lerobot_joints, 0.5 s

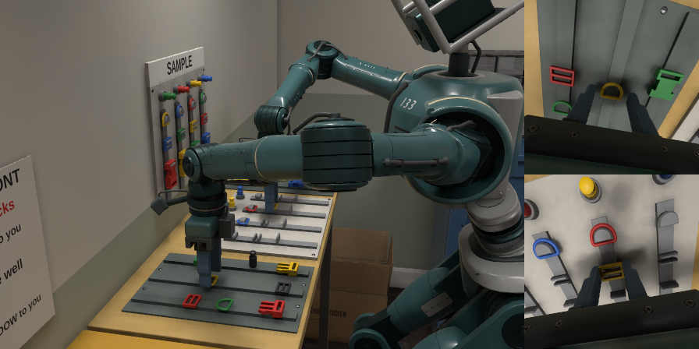R joints 108 19 -114 103 -76 69 -102, 414 -39 26, 0 0 -100, 0 -100 0, 32. L joints 113 57 -123 103 -81 75 -139, 455 306 27, 0 0 -100, 0 -100 0, 47. Torso joints 281. Base. Camera 170 1119 503, 21 -92 -32, -98 -22 -1
{"right_j1.pos": 108.1, "right_j2.pos": 18.5, "right_j3.pos": -114.3, "right_j4.pos": 102.8, "right_j5.pos": -76.3, "right_j6.pos": 69.2, "right_j7.pos": -102.1, "right_grip.pos": 29, "left_j1.pos": 112.6, "left_j2.pos": 57.1, "left_j3.pos": -122.7, "left_j4.pos": 102.6, "left_j5.pos": -80.8, "left_j6.pos": 74.7, "left_j7.pos": -139.1, "left_grip.pos": 43, "t1.pos": 281.2, "forward.pos": 0.0, "left.pos": 0.0, "turn_left.pos": 0.0}

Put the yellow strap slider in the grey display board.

{"right_j1.pos": 107.2, "right_j2.pos": 18.3, "right_j3.pos": -114.8, "right_j4.pos": 102.8, "right_j5.pos": -77.4, "right_j6.pos": 68.4, "right_j7.pos": -101.8, "right_grip.pos": 19, "left_j1.pos": 111.1, "left_j2.pos": 56.9, "left_j3.pos": -123.0, "left_j4.pos": 102.5, "left_j5.pos": -81.8, "left_j6.pos": 73.2, "left_j7.pos": -138.9, "left_grip.pos": 43, "t1.pos": 281.3, "forward.pos": 0.0, "left.pos": -0.1, "turn_left.pos": 0.0}
